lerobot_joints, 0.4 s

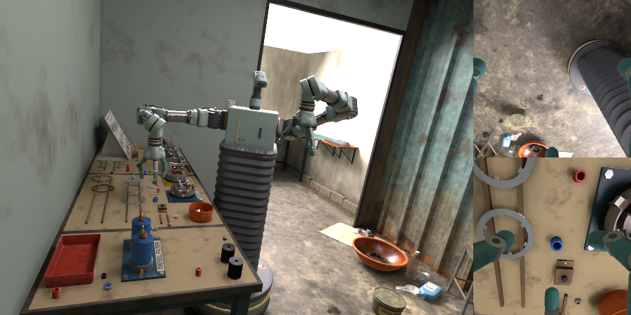R joints 87 65 -88 102 -125 108 92, 466 -390 107, 0 2 -100, 1 100 2, 85, tips 0 -52 146, 44 25 147, -43 25 147. L joints 123 37 -100 89 -108 125 -82, 495 215 343, 0 0 -100, 0 -100 0, 142, tips 0 82 147, 71 -41 147, -71 -41 147. Torso joints 391. Base. Camera 1654 51 550, -97 -7 -24, -10 99 13
{"right_j1.pos": 87.0, "right_j2.pos": 65.2, "right_j3.pos": -87.8, "right_j4.pos": 101.5, "right_j5.pos": -124.8, "right_j6.pos": 108.1, "right_j7.pos": 92.2, "right_grip.pos": 60, "right_thumb_x.pos": 0.0, "right_thumb_y.pos": -52.0, "right_thumb_z.pos": 146.3, "right_index_x.pos": 43.6, "right_index_y.pos": 25.0, "right_index_z.pos": 146.8, "right_middle_x.pos": -43.1, "right_middle_y.pos": 24.6, "right_middle_z.pos": 146.7, "left_j1.pos": 122.8, "left_j2.pos": 37.2, "left_j3.pos": -100.1, "left_j4.pos": 89.4, "left_j5.pos": -108.0, "left_j6.pos": 124.9, "left_j7.pos": -81.6, "left_grip.pos": 100, "left_thumb_x.pos": 0.0, "left_thumb_y.pos": 82.0, "left_thumb_z.pos": 146.6, "left_index_x.pos": 71.1, "left_index_y.pos": -41.1, "left_index_z.pos": 146.5, "left_middle_x.pos": -71.1, "left_middle_y.pos": -41.0, "left_middle_z.pos": 146.5, "t1.pos": 391.4, "forward.pos": 0.0, "left.pos": 0.0, "turn_left.pos": 0.0}

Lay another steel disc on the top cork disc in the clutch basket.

{"right_j1.pos": 82.6, "right_j2.pos": 61.9, "right_j3.pos": -88.9, "right_j4.pos": 82.7, "right_j5.pos": -123.1, "right_j6.pos": 100.7, "right_j7.pos": 77.7, "right_grip.pos": 64, "right_thumb_x.pos": 0.0, "right_thumb_y.pos": -53.4, "right_thumb_z.pos": 146.8, "right_index_x.pos": 46.3, "right_index_y.pos": 26.2, "right_index_z.pos": 146.7, "right_middle_x.pos": -46.1, "right_middle_y.pos": 26.2, "right_middle_z.pos": 146.6, "left_j1.pos": 122.8, "left_j2.pos": 37.2, "left_j3.pos": -100.1, "left_j4.pos": 89.4, "left_j5.pos": -108.0, "left_j6.pos": 124.9, "left_j7.pos": -81.6, "left_grip.pos": 100, "left_thumb_x.pos": 0.0, "left_thumb_y.pos": 82.0, "left_thumb_z.pos": 146.6, "left_index_x.pos": 71.1, "left_index_y.pos": -41.1, "left_index_z.pos": 146.5, "left_middle_x.pos": -71.1, "left_middle_y.pos": -41.0, "left_middle_z.pos": 146.5, "t1.pos": 391.4, "forward.pos": 0.0, "left.pos": 0.0, "turn_left.pos": 0.0}
